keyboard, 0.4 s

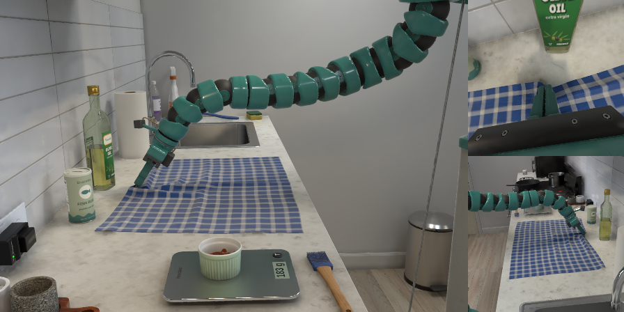R -268 379 1236, -56 83 0, -1 0 100, 2. Camera 1327, -1 25 97, 100 2 0

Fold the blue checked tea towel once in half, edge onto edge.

> d8 r13 x2
